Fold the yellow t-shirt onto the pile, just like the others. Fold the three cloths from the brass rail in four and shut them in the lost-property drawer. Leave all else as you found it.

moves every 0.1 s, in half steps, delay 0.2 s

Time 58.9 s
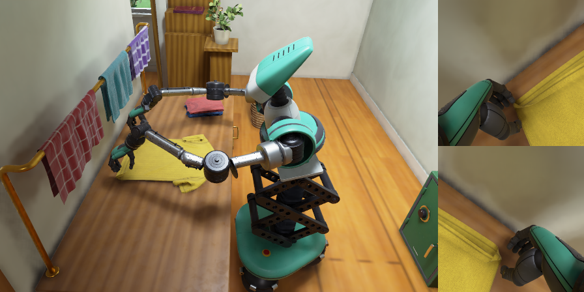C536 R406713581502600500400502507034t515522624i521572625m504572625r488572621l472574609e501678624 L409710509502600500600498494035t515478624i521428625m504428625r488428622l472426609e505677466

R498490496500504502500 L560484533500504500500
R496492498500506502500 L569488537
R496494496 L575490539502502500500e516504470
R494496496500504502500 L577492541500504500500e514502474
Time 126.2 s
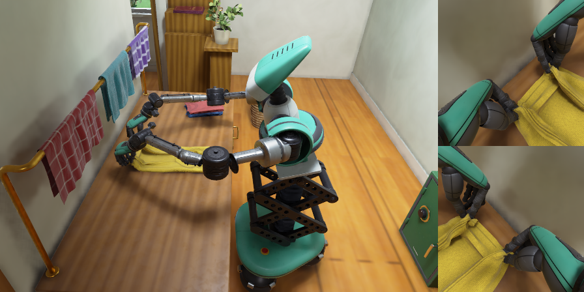C536 R409714560495599485406491468000t516543625i526555627m502549626r487547622l472549609e503686624 L409713524495599516594510467000t515462625i522449626m506450626r488453622l472451609e506668461

R548460499500502510500e515496544 L550462499500498508500e527476456
R548462499500502510500 L550464499500498510500
R550464499500502510500 L550464499500498510500
R548468501498500510500 L548466501498500510500
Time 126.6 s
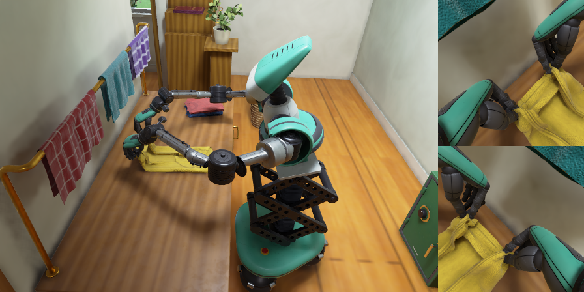C536 R419706560488598484406484469000t516543625i526555627m502549626r487547622l472549609e506686633 L418705524488598515593516468000t515462625i522449626m506450626r488453622l472451609e511664451

R546472501498500508500 L544472501498500508500
R538478499500500506500 L538480501500500508500
R528486500500502506500 L528484500
R514494500 L516492500500500502500
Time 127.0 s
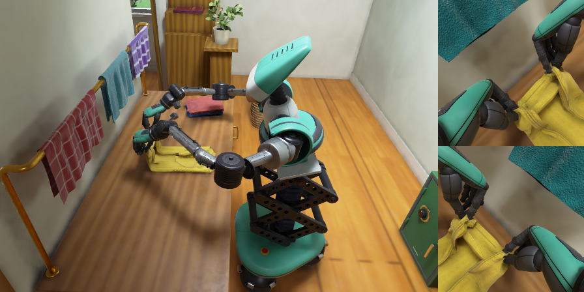C536 R428700560482597484408477470000t516544625i526555627m502549626r487547622l472549609e510686639 L427698524481597515592523468000t515462625i522449626m506450626r488453622l472451609e516662445

R506498500500500500500
hold
hold
R500500500
